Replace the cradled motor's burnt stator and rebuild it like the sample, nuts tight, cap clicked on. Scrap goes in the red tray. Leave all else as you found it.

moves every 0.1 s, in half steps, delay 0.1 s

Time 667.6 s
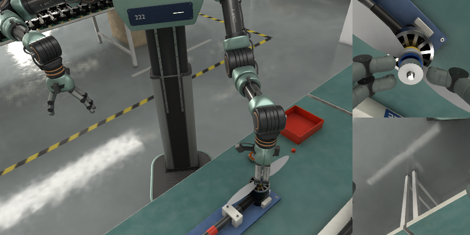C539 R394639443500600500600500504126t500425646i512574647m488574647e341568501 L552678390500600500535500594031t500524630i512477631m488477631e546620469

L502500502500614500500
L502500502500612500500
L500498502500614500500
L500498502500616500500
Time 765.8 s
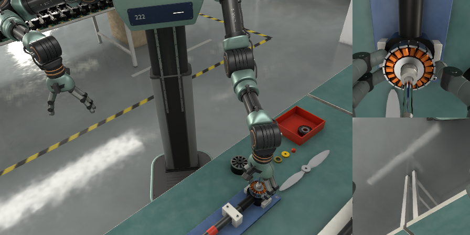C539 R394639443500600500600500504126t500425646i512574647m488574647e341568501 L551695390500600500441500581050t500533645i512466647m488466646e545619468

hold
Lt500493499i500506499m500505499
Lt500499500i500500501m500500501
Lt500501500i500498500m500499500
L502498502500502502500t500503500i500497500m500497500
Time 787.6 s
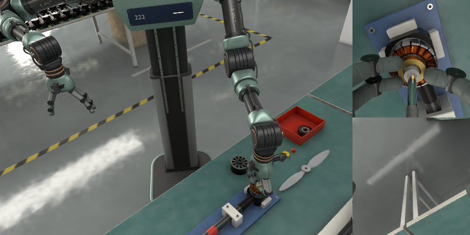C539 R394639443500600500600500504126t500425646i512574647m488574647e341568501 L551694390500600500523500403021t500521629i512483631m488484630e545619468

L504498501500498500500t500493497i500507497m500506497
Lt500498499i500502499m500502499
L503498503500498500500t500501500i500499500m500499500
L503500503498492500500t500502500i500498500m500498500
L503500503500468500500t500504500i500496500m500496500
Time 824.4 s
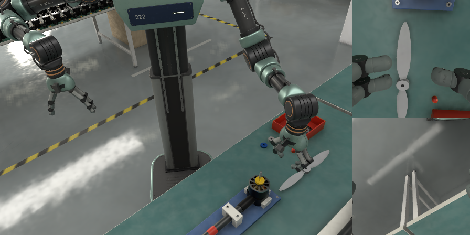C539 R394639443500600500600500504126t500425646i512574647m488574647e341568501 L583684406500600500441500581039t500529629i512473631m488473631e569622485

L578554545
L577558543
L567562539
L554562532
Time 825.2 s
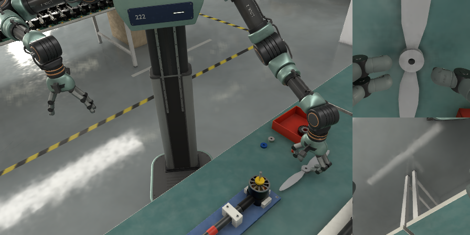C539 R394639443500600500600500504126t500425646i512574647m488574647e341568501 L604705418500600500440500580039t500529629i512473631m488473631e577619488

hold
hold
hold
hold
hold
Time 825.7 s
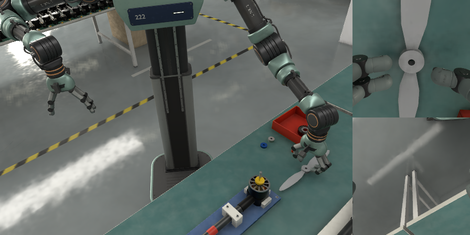C539 R394639443500600500600500504126t500425646i512574647m488574647e341568501 L603705418500600500440500580039t500529629i512473631m488473631e577619487

hold
L498500502
hold
L500498502
hold
L502506502
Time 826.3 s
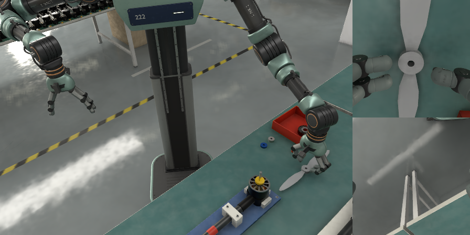C539 R394639443500600500600500504126t500425646i512574647m488574647e341568501 L603705418500600500440500580039t500529629i512473631m488473631e576619487

L502518502500502500500
L500528500498504500500
L500532500498506500500
L500526502500506500500t500494500i500505500m500505500
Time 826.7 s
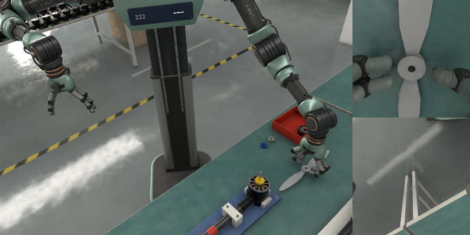C539 R394639443500600500600500504126t500425646i512574647m488574647e341568501 L603710418500600500441500581039t500529629i512473631m488473631e575619485

L500510502500502500500
Li500505500m500505500
L502498502500498500500i500505500m500505500
Lt500498500i500505500m500505500
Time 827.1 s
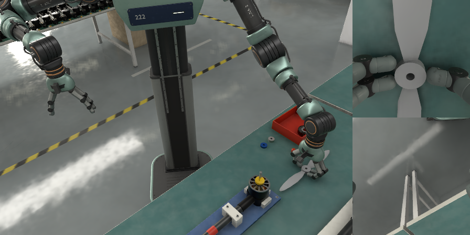C539 R394639443500600500600500504126t500425646i512574647m488574647e341568501 L603712418500600500443500582029t500524629i512477631m488477631e574619483

L500498500500498500500i500505500m500505500
L500498502500496500500t500500501i500505500m500505500
L500498502t500500499i500501499m500501499
Lt500497498i500502498m500502498
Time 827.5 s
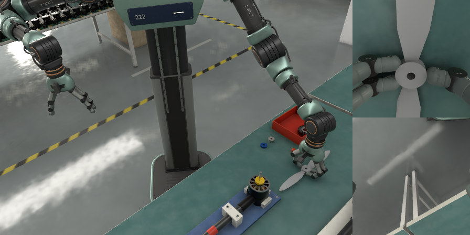C539 R394639443500600500600500504126t500425646i512574647m488574647e341568501 L603712418500600500441500581025t500524630i512482631m488482631e574618483

Lt500493497i500503498m500503498
Lt500493497i500504498m500504498
Lt500493497i500506498m500506498
Lt500493498
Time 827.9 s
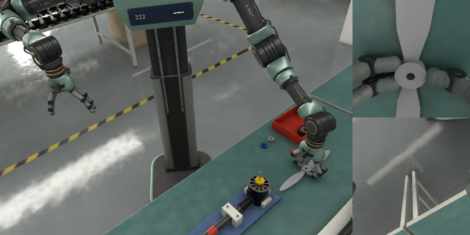C539 R394639443500600500600500504126t500425646i512574647m488574647e341568501 L603712418500600500441500581024t500522628i512481630m488481630e574618483

L500490502
L500476502
L498454502m500507497
L496426499
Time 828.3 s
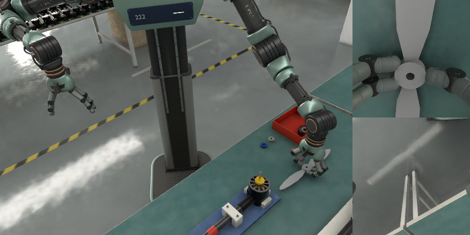C539 R394639443500600500600500504126t500425646i512574647m488574647e341568501 L603708417500600500441500581023t500521629i512481631m488481631e576619486

L489406496
L478398489
L465398482
L454404476
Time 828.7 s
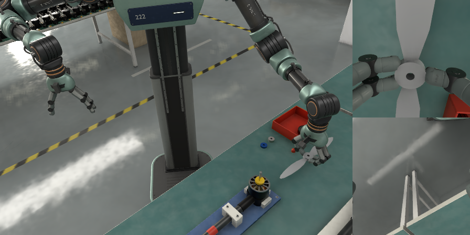C539 R394639443500600500600500504126t500425646i512574647m488574647e341568501 L600690416500600500441500581023t500522629i512481631m488481631e579619491

L443414469
L432424463
L422436461
L416446455
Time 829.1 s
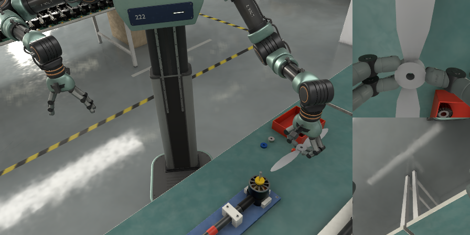C539 R394639443500600500600500504126t500425646i512574647m488574647e341568501 L585671408500600500441500581023t500522629i512481631m488481631e574620486

L410458452
L406472451
L408488452
L406502451
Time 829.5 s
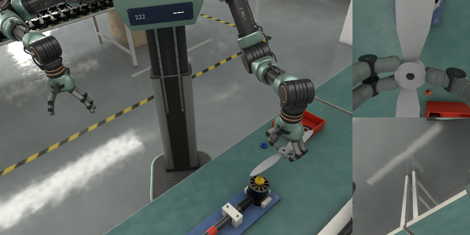C539 R394639443500600500600500504126t500425646i512574647m488574647e341568501 L565665397500600500441500581023t500521629i512481631m488481631e558621475

L419518458
L437534468
L465538482
L487530493
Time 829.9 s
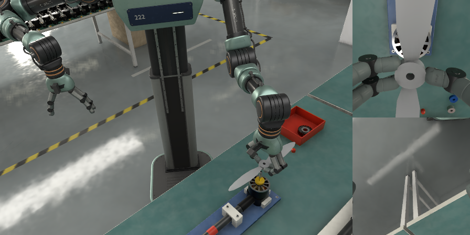C539 R394639443500600500600500504126t500425646i512574647m488574647e341568501 L552671390500600501441500581023t500521629i512481631m488481631e546620469

L500518502498498502500
hold
hold
hold
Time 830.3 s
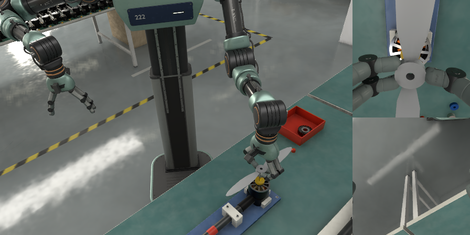C539 R394639443500600500600500504126t500425646i512574647m488574647e341568501 L551674390500600500440500580023t500521629i512481631m488481631e546620469

hold
hold
L503500503
L503502503
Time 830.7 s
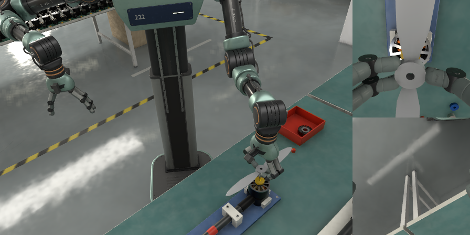C539 R394639443500600500600500504126t500425646i512574647m488574647e341568501 L551674389500600500440500580023t500522629i512481631m488481631e546620469

L503506503
L502508502
L502510502
L502508502
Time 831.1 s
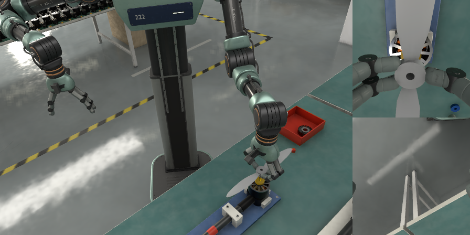C539 R394639443500600500600500504126t500425646i512574647m488574647e341568501 L552676390500600500440500580023t500521629i512481631m488481631e546620469

L502508502
L502510502
L502510502
L500508502
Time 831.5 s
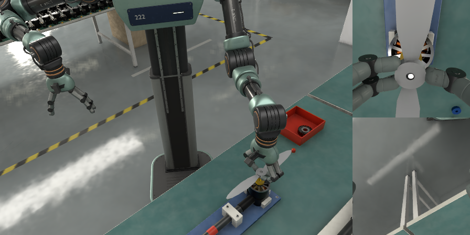C539 R394639443500600500600500504126t500425646i512574647m488574647e341568501 L552678390500600500440500580023t500521629i512481631m488481631e546620469

L500508502
L502508502
L502508502
L502508502
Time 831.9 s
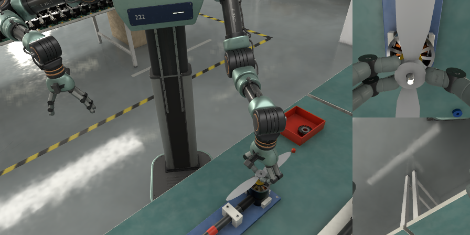C539 R394639443500600500600500504126t500425646i512574647m488574647e341568501 L552680390500600500440500580023t500521629i512481631m488481631e546620469

L502508502
L502508502
L502510502
L502510502
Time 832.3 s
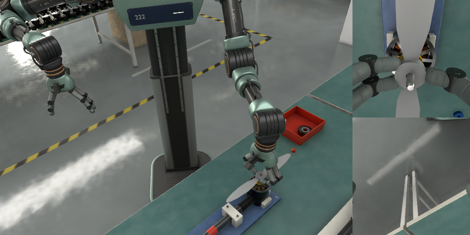C539 R394639443500600500600500504126t500425646i512574647m488574647e341568501 L552682390500600500440500580023t500522629i512481631m488481631e546620469

L502508502
L500508500
L500508502
L502506502
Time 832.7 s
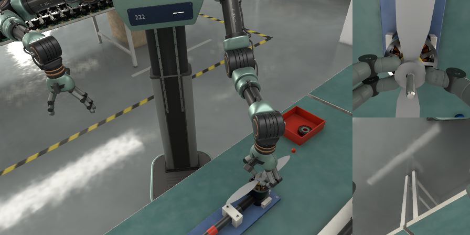C539 R394639443500600500600500504126t500425646i512574647m488574647e341568501 L551685389500600500440500580023t500522629i512481631m488481631e546620469

hold
hold
hold
hold
